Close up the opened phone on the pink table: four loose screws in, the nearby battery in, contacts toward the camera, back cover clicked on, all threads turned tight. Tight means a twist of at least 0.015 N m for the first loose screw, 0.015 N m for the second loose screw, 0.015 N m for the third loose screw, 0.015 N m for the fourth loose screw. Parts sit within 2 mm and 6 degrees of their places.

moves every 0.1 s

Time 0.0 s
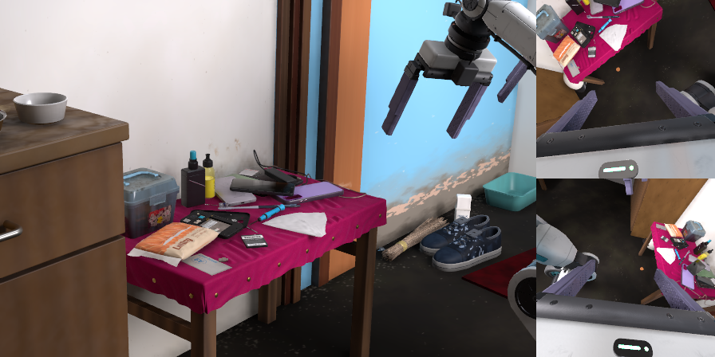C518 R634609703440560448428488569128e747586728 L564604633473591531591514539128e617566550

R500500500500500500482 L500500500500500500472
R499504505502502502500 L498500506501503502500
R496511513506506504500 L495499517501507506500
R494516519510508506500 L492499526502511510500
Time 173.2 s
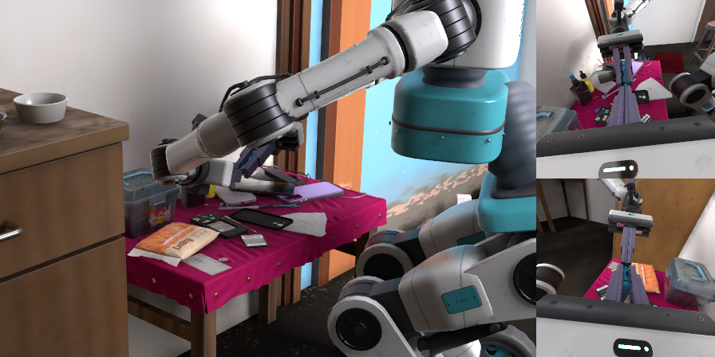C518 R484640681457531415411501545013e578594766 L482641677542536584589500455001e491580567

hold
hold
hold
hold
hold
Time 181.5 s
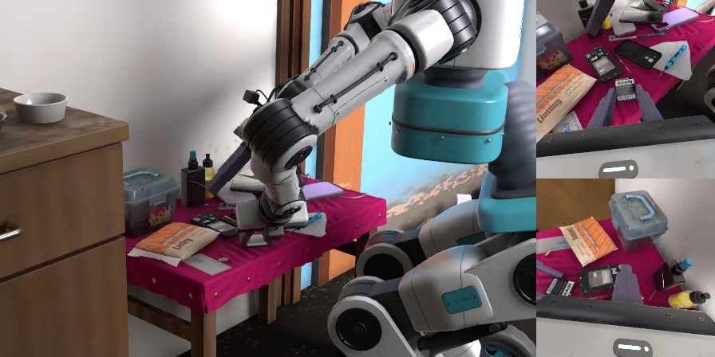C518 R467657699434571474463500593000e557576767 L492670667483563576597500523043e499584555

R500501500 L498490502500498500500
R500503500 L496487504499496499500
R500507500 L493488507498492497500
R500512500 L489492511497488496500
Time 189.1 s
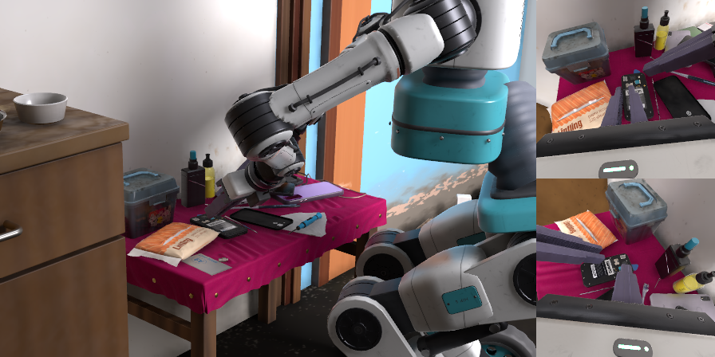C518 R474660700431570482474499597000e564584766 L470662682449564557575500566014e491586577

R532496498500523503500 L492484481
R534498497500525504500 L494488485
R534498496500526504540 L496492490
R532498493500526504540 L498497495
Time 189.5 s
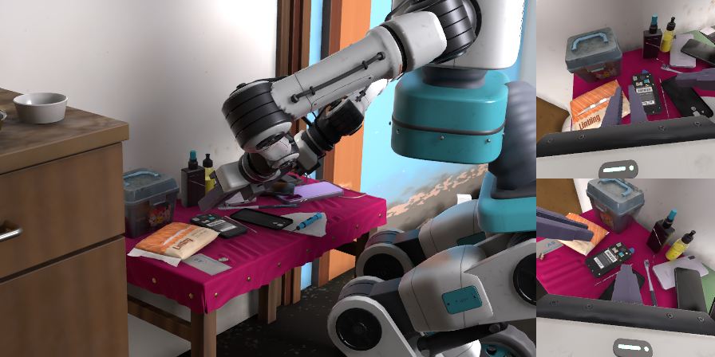C518 R489659699426566509511499599000e569598760 L467656675449564557575500566014e491580570

R530498492501525504540
R528498490501524503540
R525499489501522503540
R519499491501517502540
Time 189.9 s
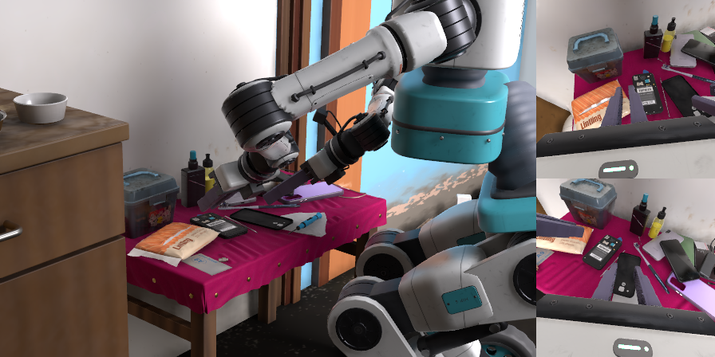C518 R501658695430562535545500589044e570612743 L467656675449564557575500566014e491580569

R512499494500512501540
R505500497500506501535
hold
hold
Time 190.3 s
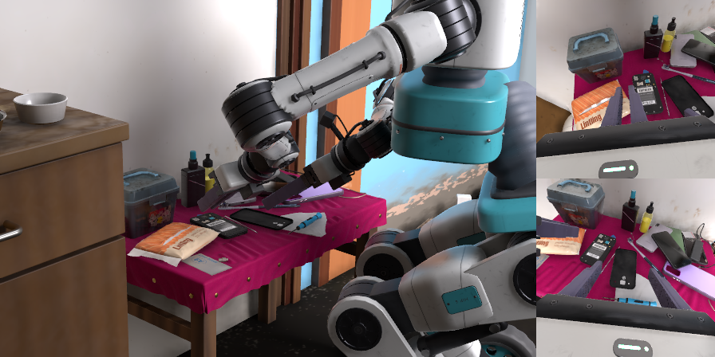C518 R504658693434561543554501584100e569616737 L467656675449564557575500566014e491580569

hold
R497503501500500500478
R494506504501500501500
R490511507
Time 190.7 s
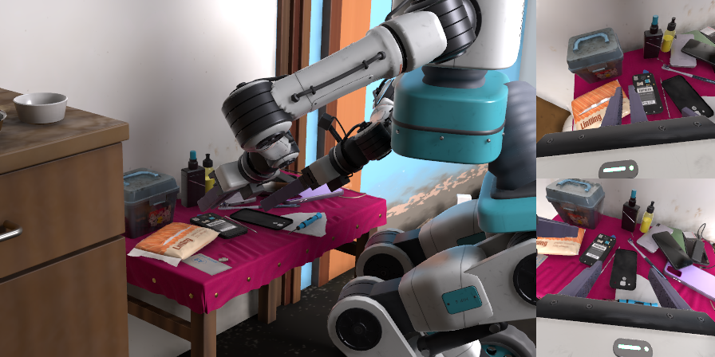C518 R503659694433561543554500584100e569616737 L467656675449564557575500566014e491580569

R486515509501500502500
R484516510501500503500
R486516510501499502500
R489515508501499501500
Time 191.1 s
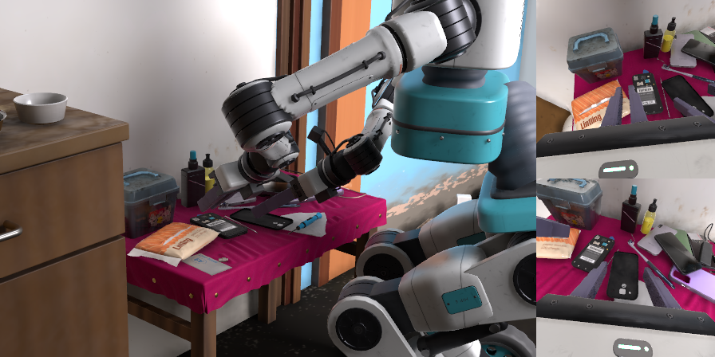C518 R497666698431558544554500584078e569615738 L467656675449564557575500566014e491580569

R492513505
R496508502
R498505501
hold
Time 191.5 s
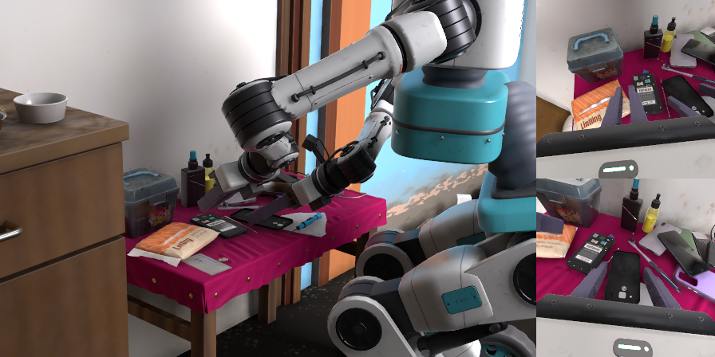C518 R494670700431557544554500584078e569615738 L467656675449564557575500566014e491580569

hold
R500500499500500500460
R500500500500500500460
R501500500500500500460
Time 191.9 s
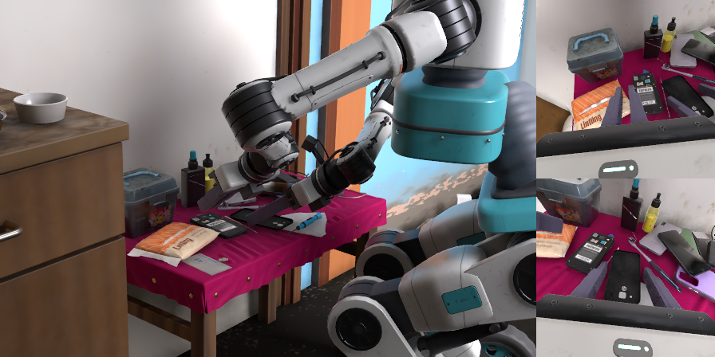C518 R494670700431557544554500584070e569615737 L467656675449564557575500566014e491580569

hold
R500500500500500500490
R500500500500500500490
R500500500500500500490
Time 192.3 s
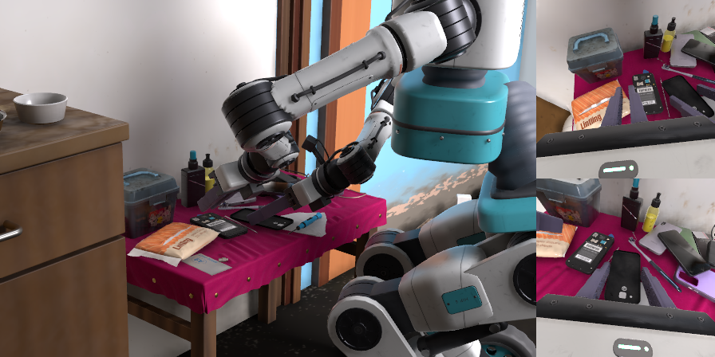C518 R494670699431557544554500584067e569615737 L467656675449564557575500566014e491580569

hold
hold
hold
hold
R500497500
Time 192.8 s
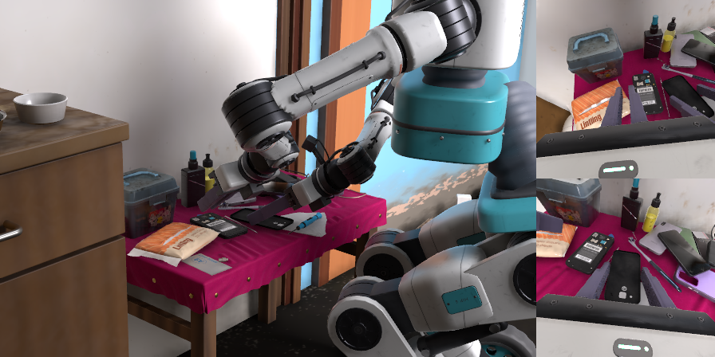C518 R494670699431557544554500584067e569615737 L467656675449564557575500566014e491580569

R500493500
R500490501
R500488500
R499489500
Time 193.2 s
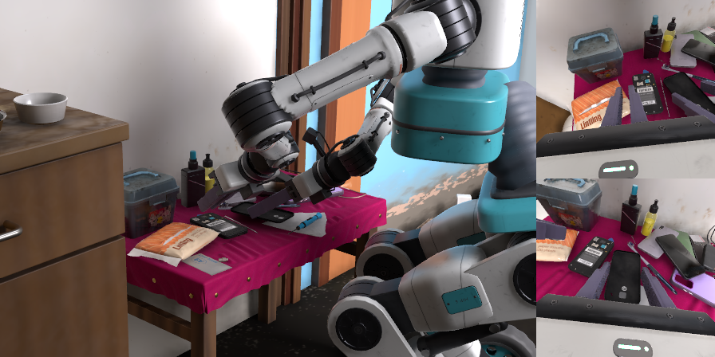C518 R495665699431557544554500584067e569614739 L467656675449564557575500566014e491580569

R499491500
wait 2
R500500500
hold
R500499500
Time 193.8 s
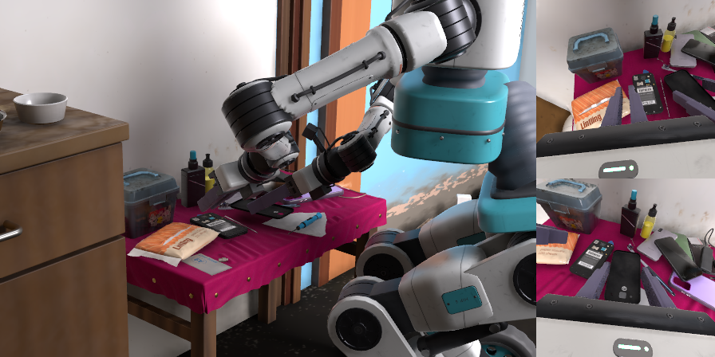C518 R494664700431557544554500584067e568614739 L467656675449564557575500566014e491580569

R500496500498500501500
R500492499495500502500
R499488498487501506500 L499499500501501500500
R498485497478502510500e514492523 L499497499503503499540
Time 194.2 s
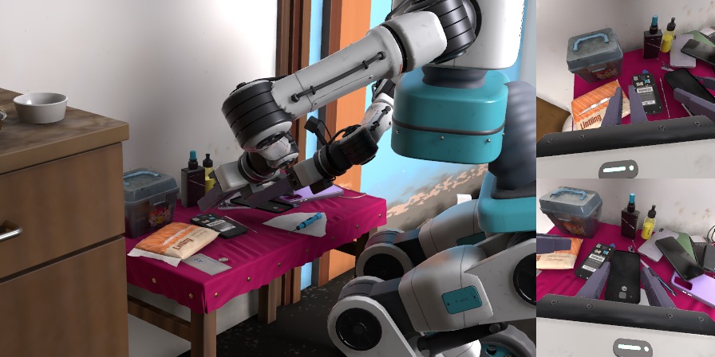C518 R494660699429558539554511583067e570613742 L467656675449564558575500566014e491580569

R498485495470502513500 L499493498507507499540
R497485494464502515500 L499487497512513499540
R498484494461503514500 L499482496515519499540
R498482494459502512500 L500478494517524501540
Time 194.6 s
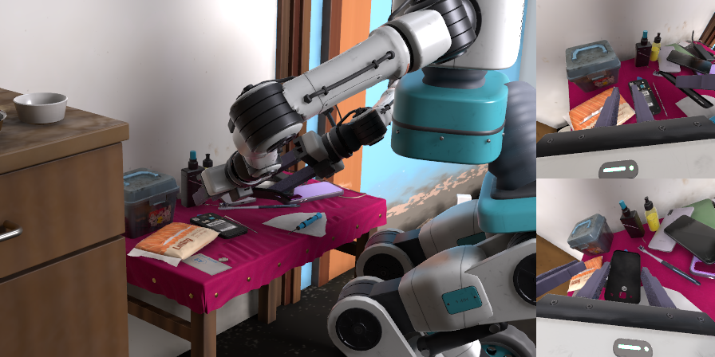C518 R493654697418556512550561561067e583608755 L466650674463554576586489550037e495578557

R498481494459501510500 L501478492516527504540
R499480494459500507500 L502481488513528506535
R499480492458498504500 L502481487511528507500
R498482490457496500500 L504480488511529507500
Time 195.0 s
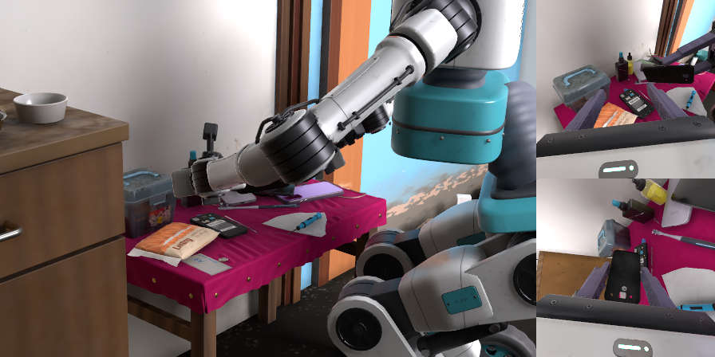C518 R492645694412543480542590511067e597599765 L466641669495535594599490509090e505586548

R496485487458494496500 L508481489512529505500e491507519
R494487484459493493500 L511482488512529503500
R492489482460492489500 L514483487512528501500
R492491481461491485500 L517485488511526499500
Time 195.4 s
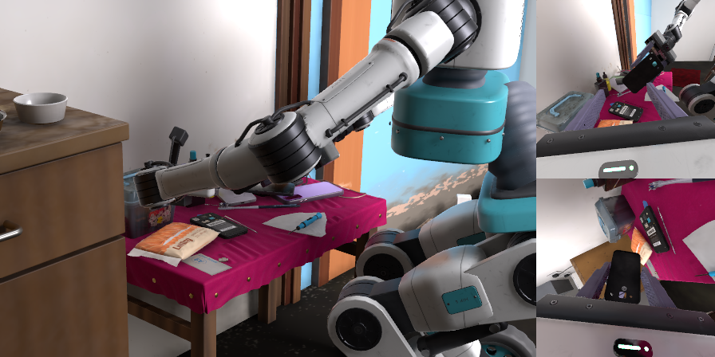C518 R490639688420530449553576461067e601597766 L470634663534519592594498465090e500589559

R492491481463490482500 L515489491509520498500
R492492482465489480500e469496502 L511493494506513498500
R493493484468489479500 L506496497503506498500
R494494485472489479500
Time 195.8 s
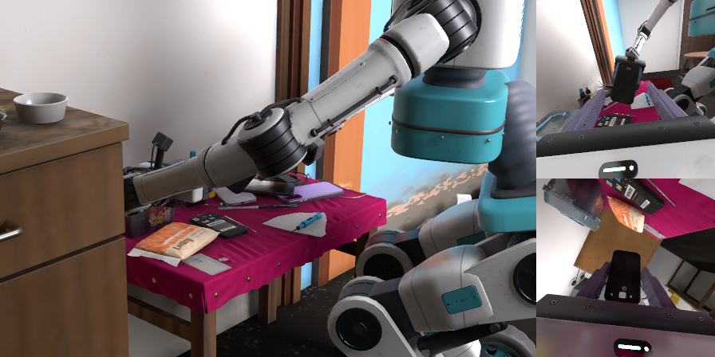C518 R486636680436516425576529442067e589596766 L475630660553509584585500447090e497591569

R495495489479492483500
R497496493486495489500
R499498496493497495500
hold
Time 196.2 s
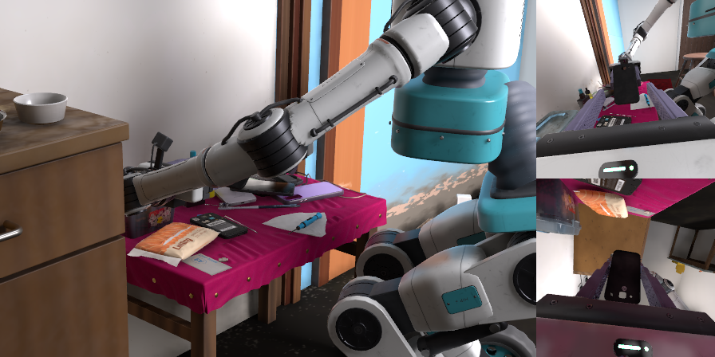C518 R485634676446508416584501446067e581596765 L475630660553508584584500446090e497591569

hold
hold
L502501504500501500494
L505502509
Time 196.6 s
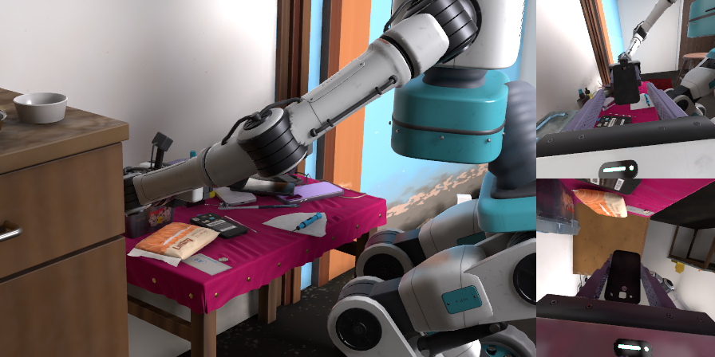C518 R485634676446508416584501446067e581596765 L475630661554508584584500446090e496591570

L509502514499500501500
L511503519
L511503520
L511503518
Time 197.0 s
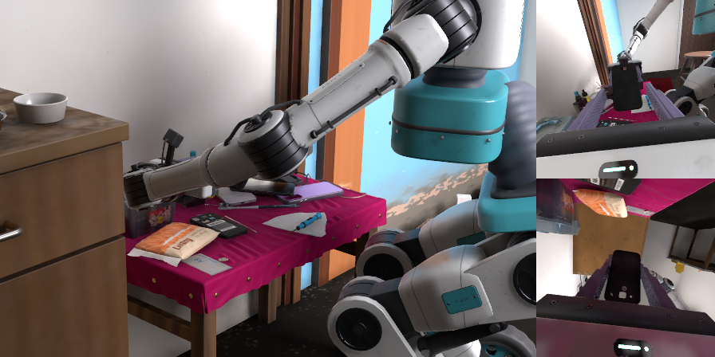C518 R485634676446508416584501446067e581596765 L480631669554510584584500446084e497592571

L509502514
L507501511
L504501507
L502501504
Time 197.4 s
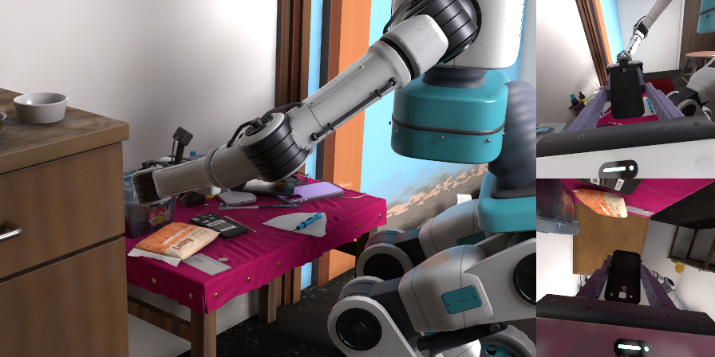C518 R485634676446508416584501446067e581596765 L483632673554510584584500446084e498594572

hold
hold
L500500500500500500460
L500500500500500500460
L500500500500500500460
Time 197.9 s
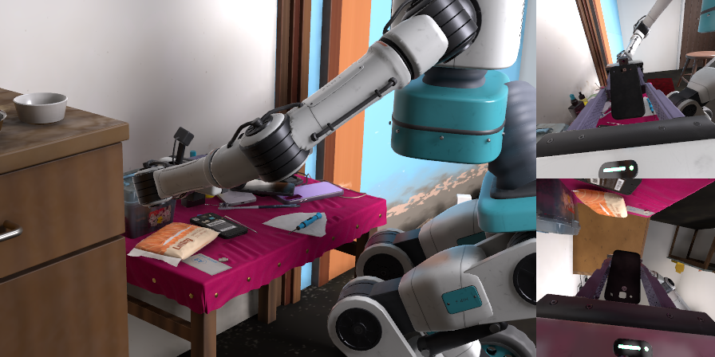C518 R485634676446508416584501446067e581596765 L483632674554510584584500446074e498594572

hold
L500499500500500500460
L500499500500500500490
L500500500500500500490
L500500500500500500490
hold
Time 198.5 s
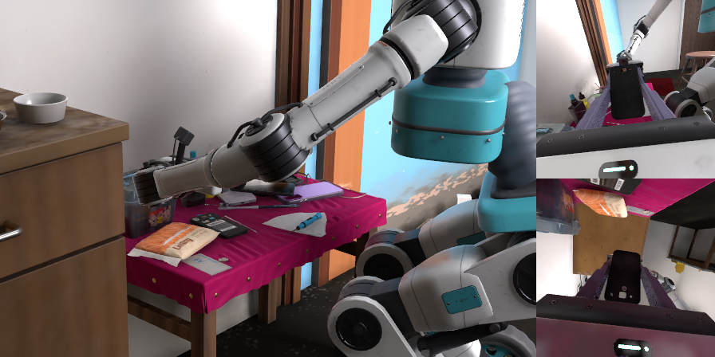C518 R485634676446508416584501446067e581596765 L483632674554510584584500446068e498594572

hold
hold
hold
R500500500500500499515
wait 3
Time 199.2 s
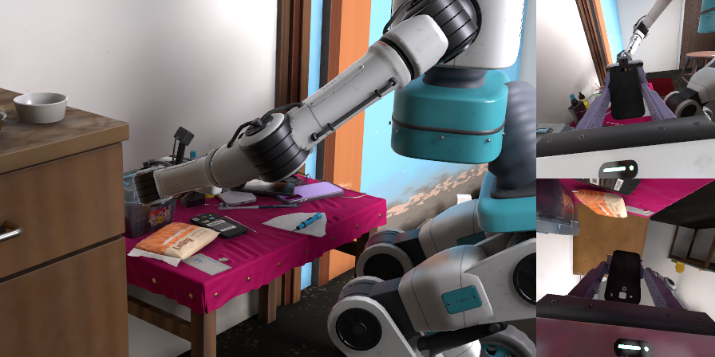C518 R485634676446508416584500446082e581596765 L483632674554510584584500446068e498594572

hold
hold
R502500503
R505499508
R510499516
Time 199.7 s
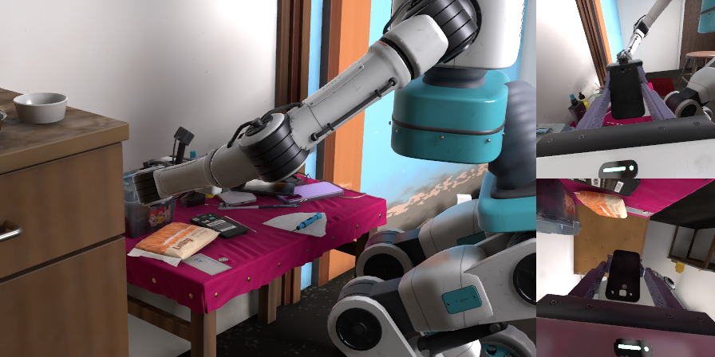C518 R486634679446508416584500446082e582595766 L483632674554510584584500446068e498594572

R516498524
R518497528503500504500
R515498526507499509500 L500500500500499501500
R510501521513498516500 L500501499500495502500
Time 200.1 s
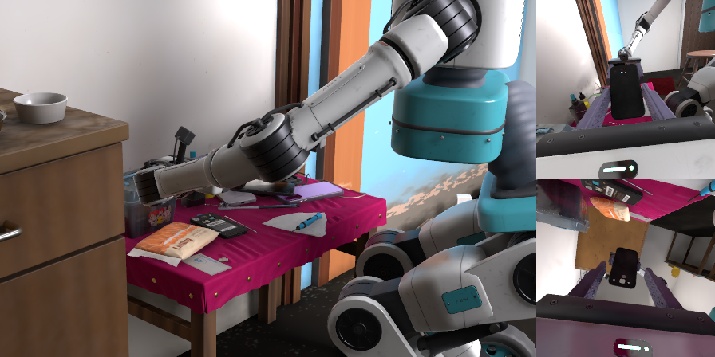C518 R493633690446510417584513447082e590590771 L483632674552510585585501447068e498594572

R505504515520497523500 L500502497501488503500
R501505511525496528500 L500504497500481503500e519501458
R499505509527496531500 L499507497499475503500
R499506509527496531500 L499511499497472503500
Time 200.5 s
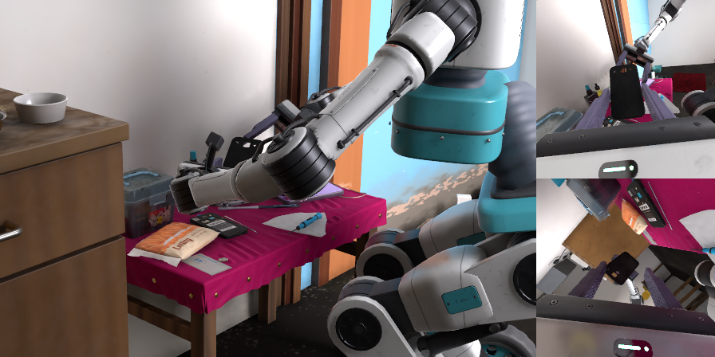C518 R494635695444518419569564467082e594589772 L483635673523514596597505476068e506594555

R499506509528496530500 L499515502495471501500
R498507509529494529500 L499517503493471499500
R498509509530492528500 L499519503490472498500
R499509509530491527500 L500520502488473496500
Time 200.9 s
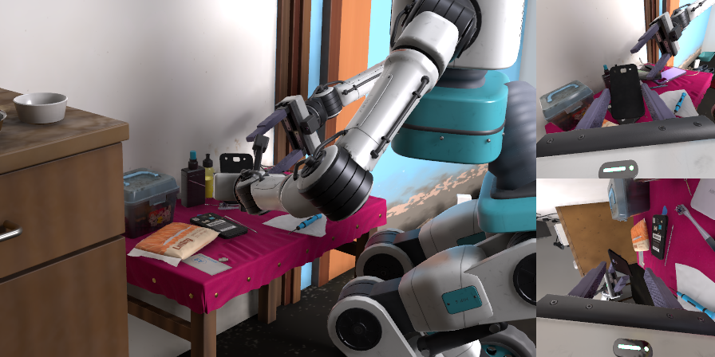C518 R493639699442529423534594509082e597589772 L483642674482526595598503518068e518598544

R499510510530491526500 L500521501486474494500
R499510510531491526468 L501522500484475492500e496509513
R499510510531490526500 L503523499482477491500
R499510510531489525500 L504523498481480490500
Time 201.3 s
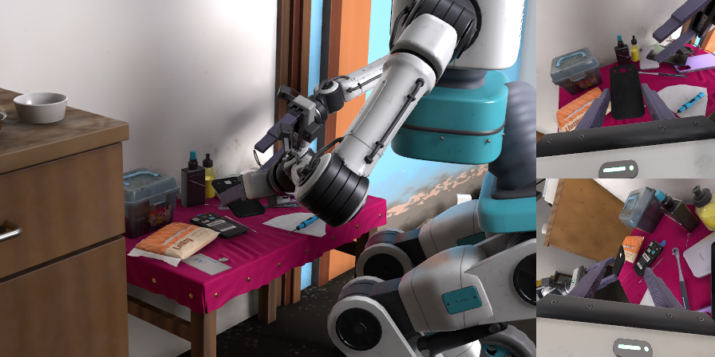C518 R493643704440540431492583555082e599587773 L484652674455551574586501551068e518602550

R499511509531487523500 L504522498480482489500
R499513510531485522500 L505518498482486490500
R499514510532484521500 L505512498487491493500
R499513510531484520500 L502507498493495496500
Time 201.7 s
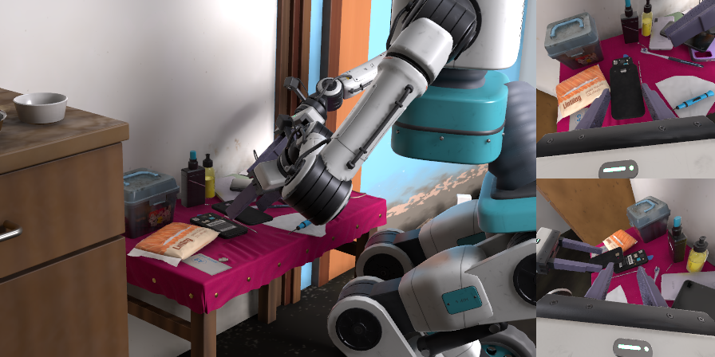C518 R492649708439551439454540579050e598585774 L487658674452571551576504565068e513607564

R499512510530484519500 L501503499497497498500
R499511509525487516500
R499507506517491511500 L499499500500500500500
R500504503510495506500
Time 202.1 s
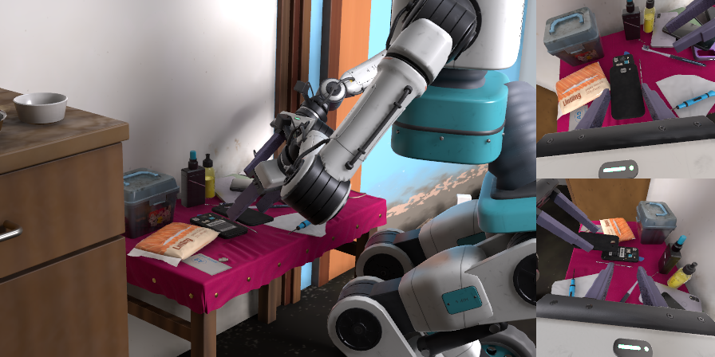C518 R492653711438557447436502577050e597583775 L486659673452572549574504567068e513608565

L500500500
R500500501
hold
hold
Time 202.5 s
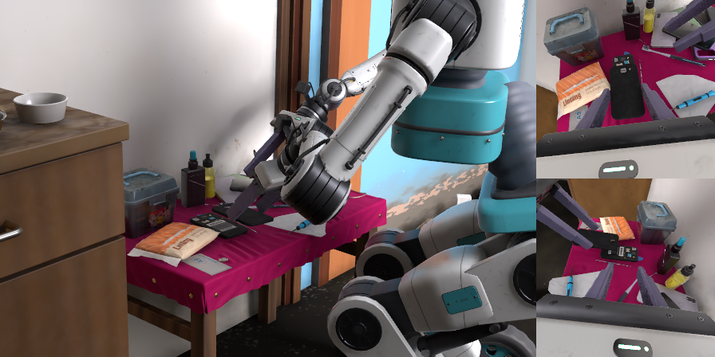C518 R492653712437557447436500576050e597583775 L487659673452572549575504567068e513608565

R500500500500500500500 L493503507
L487506514
L482508520
L479510522499501500500
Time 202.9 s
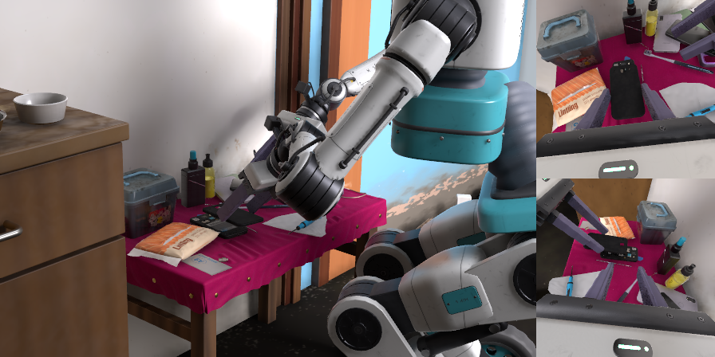C518 R492653712437557447435500576050e597583775 L481662680452573549575504566068e511608571

L480511521
L485511517
L490510512
L494510507
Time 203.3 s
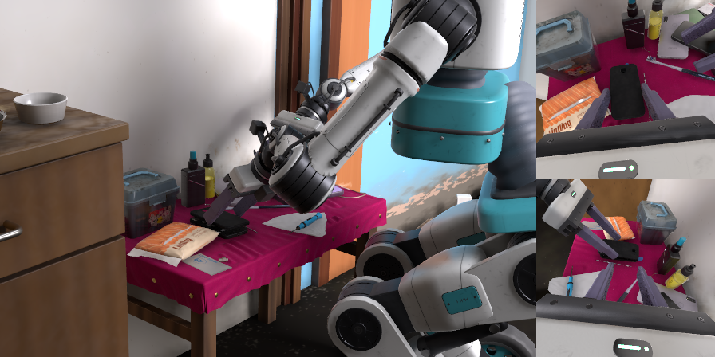C518 R492653712437557447435500576050e596583775 L474667687452573549575505566068e509608579

L497508503
L499505500
L501503499
L500501498
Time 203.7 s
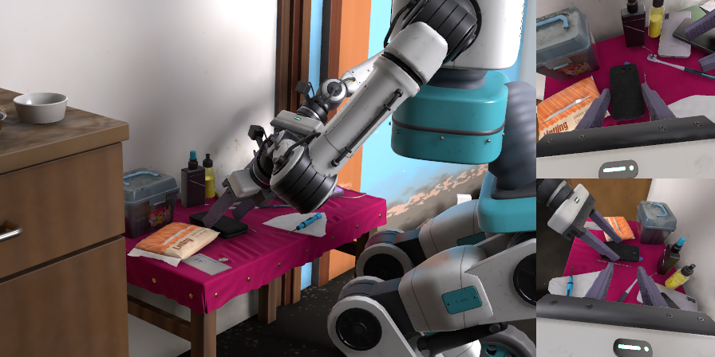C518 R492653712437557447435500576050e597583775 L474669687452573549575505566068e509609580

L500500497
L500500497
L500501498
L499501498501500500500
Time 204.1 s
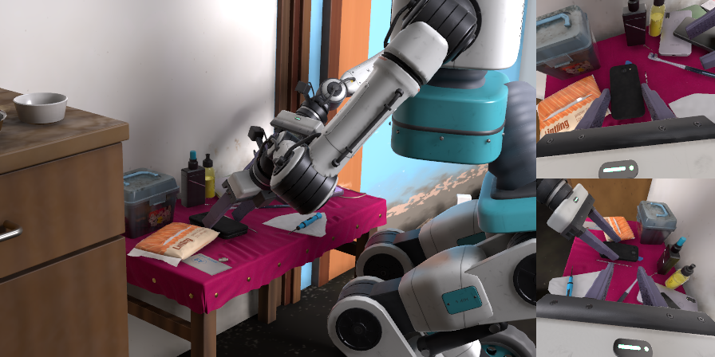C518 R492653712437557447435500576050e597583775 L474669686452573549575504566068e510609579

L499501498502500499500
L500501499503500499500
L500501500
L500501499502500499500
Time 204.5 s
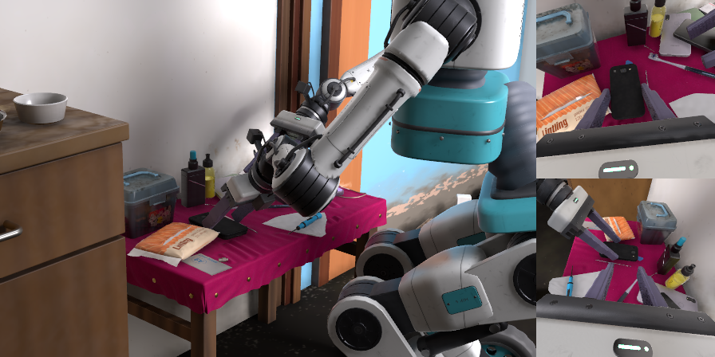C518 R492653712437557447435500576050e597583775 L474669686453572552575501566068e510609577

L500502499
L500502500
L500503500501500500500
L500503500
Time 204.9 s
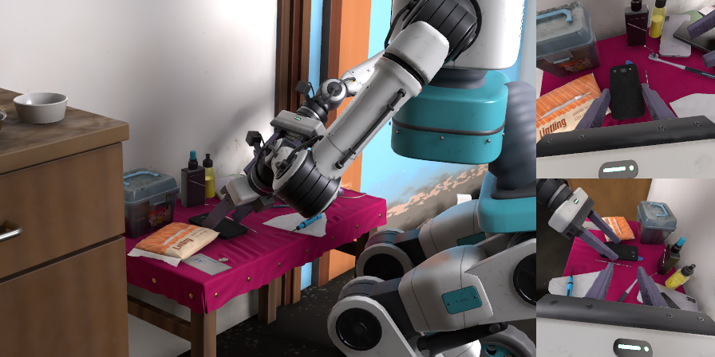C518 R492653712437557447435500576050e597583775 L474670686453571553575500566068e511609576

L500505499
L500506499
L501507499
L501508499
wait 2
L500506499
L500505500
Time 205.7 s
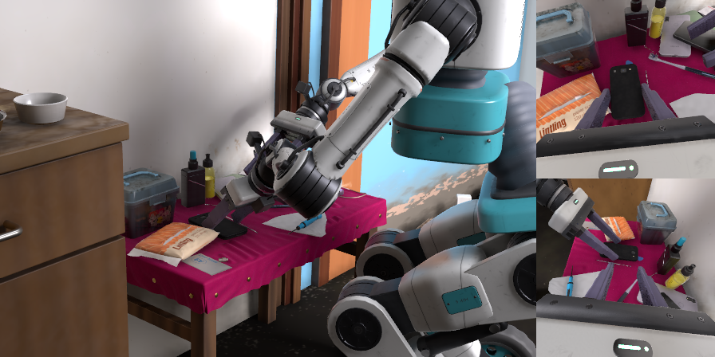C518 R492653712437557447435500576050e596583775 L474670686453570554575500566068e511609576

L500503500
L500500500
L500499500
L500497500500500500500
hold
